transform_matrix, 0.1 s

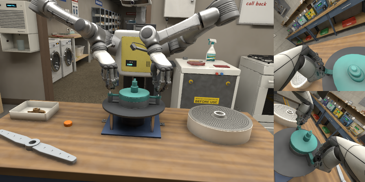R 552 -101 995, 0 0 -100, 80 60 0, 17, tips 15 32 134, 26 66 136, 7 65 135, -11 46 60. L 552 110 995, 0 0 -100, -80 -60 0, 17, tips 15 -31 134, 27 -64 135, 7 -65 136, -11 -46 60. Base. Camera 1382 57 1245, -95 -5 -31, -6 100 4
right matrix: -0.601 0.800 -0.002 0.552 0.800 0.601 0.001 -0.101 0.002 -0.001 -1.000 0.995; gripper: 0.017; thumb: 0.015 0.032 0.134; index: 0.026 0.066 0.136; middle: 0.007 0.065 0.135; ring: -0.011 0.046 0.060
left matrix: 0.600 -0.800 -0.002 0.552 -0.800 -0.600 0.003 0.110 -0.004 0.000 -1.000 0.995; gripper: 0.017; thumb: 0.015 -0.031 0.134; index: 0.027 -0.064 0.135; middle: 0.007 -0.065 0.136; ring: -0.011 -0.046 0.060
base: 0.000 0.000 0.000

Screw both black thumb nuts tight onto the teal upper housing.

right matrix: -0.600 0.800 -0.003 0.552 0.800 0.600 0.001 -0.101 0.003 -0.002 -1.000 0.995; gripper: 0.002; thumb: 0.018 0.062 0.123; index: 0.023 0.050 0.130; middle: 0.006 0.052 0.129
left matrix: 0.599 -0.800 -0.003 0.552 -0.800 -0.599 0.003 0.110 -0.004 0.000 -1.000 0.995; gripper: 0.002; thumb: 0.018 -0.060 0.124; index: 0.024 -0.050 0.130; middle: 0.006 -0.050 0.129; ring: -0.011 -0.045 0.061
